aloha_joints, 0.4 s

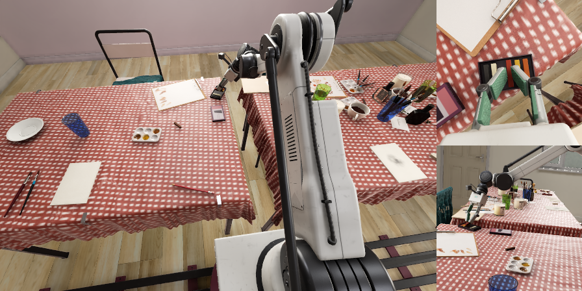R joints 4 62 126 31 77 -70, 922 69 38, 25 48 -84, 89 -46 0, 9. Torso joints 253. Camera 53 190 670, 59 -8 -80, -13 -99 0
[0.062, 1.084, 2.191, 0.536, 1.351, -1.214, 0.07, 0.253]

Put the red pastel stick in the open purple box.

[0.060, 1.102, 2.204, 0.536, 1.350, -1.213, 0.19, 0.253]
